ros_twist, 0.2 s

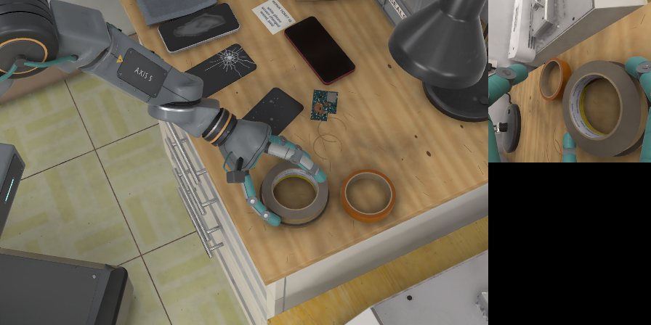R 698 172 59, 84 -23 -50, -48 13 -87, 120, tips 0 -59 146, 64 37 147, -62 36 146. Camera 732 -399 1205, -10 46 -88, 99 17 -3

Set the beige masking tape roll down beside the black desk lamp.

twist: {linear: {x: 0.000, y: 0.000, z: 0.000}, angular: {x: 0.00, y: 0.00, z: 0.00}}
gripper: {position: 0.118}
thumb: {thumb_x: 0.000, thumb_y: -0.016, thumb_z: 0.003}
index: {index_x: -0.012, index_y: -0.008, index_z: 0.002}
middle: {middle_x: 0.017, middle_y: -0.007, middle_z: 0.002}
